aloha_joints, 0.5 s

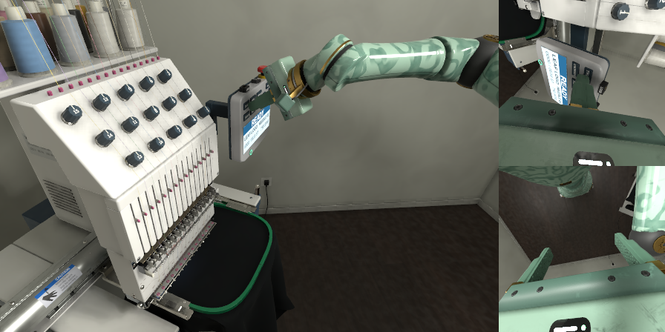R joints 142 2 -88 76 -87 130 -145, 282 47 1542, 0 0 -100, 0 100 0, 110. L joints 100 -12 88 113 111 71 3, 420 623 1354, 55 62 -56, 38 41 83, 0. Torso joints 536. Camera -179 690 1591, 83 -8 -55, -9 -100 2
[1.739, -0.210, 1.530, 1.980, 1.932, 1.244, 0.051, 0.00, 2.486, 0.036, -1.540, 1.333, -1.511, 2.265, -2.537, 1.00, 0.536]

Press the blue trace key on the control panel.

[1.728, -0.164, 1.531, 1.912, 1.939, 1.228, 0.080, 0.00, 2.486, 0.021, -1.546, 1.313, -1.513, 2.269, -2.548, 1.00, 0.536]
